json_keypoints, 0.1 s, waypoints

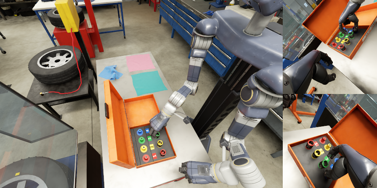R 444 125 94, 2 1 -100, 93 38 2, 43, tips 15 18 124, 23 76 125, 7 76 125, -10 40 66, -22 39 60. L 376 358 144, 0 0 -100, -90 43 0, 33, tips 15 -23 125, 23 -71 126, 7 -71 125, -10 -40 66, -22 -39 60. Base. Camera 609 397 817, -16 -61 -77, -97 26 -1
{"right": {"points": [441.7, 124.6, 214.0, 414.7, 113.6, 93.4, 473.2, 137.3, 94.7], "thumb": [14.8, 17.8, 124.1], "index": [23.4, 76.0, 125.5], "middle": [6.7, 75.8, 125.3], "ring": [-9.8, 40.1, 66.2], "little": [-21.5, 39.0, 59.8]}, "left": {"points": [376.0, 357.8, 263.6, 351.6, 369.3, 143.7, 399.6, 346.7, 143.5], "thumb": [15.0, -23.0, 124.6], "index": [23.5, -70.7, 125.5], "middle": [6.6, -71.3, 125.3], "ring": [-10.0, -39.9, 66.1], "little": [-21.5, -38.8, 59.8]}, "base": [0.0, 0.0, 0.000]}

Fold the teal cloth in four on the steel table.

{"right": {"points": [440.7, 116.1, 233.4, 412.9, 105.0, 113.0, 471.6, 128.8, 113.9], "thumb": [14.9, 17.9, 124.1], "index": [23.3, 75.9, 125.5], "middle": [6.6, 76.5, 125.3], "ring": [-9.9, 40.0, 65.9], "little": [-20.9, 38.9, 59.2]}, "left": {"points": [375.3, 357.5, 263.6, 351.1, 368.0, 143.6, 399.8, 346.0, 143.7], "thumb": [14.9, -23.1, 124.6], "ring": [-10.0, -39.9, 65.5], "little": [-21.3, -38.8, 59.8]}, "base": [0.4, -0.1, 0.000]}
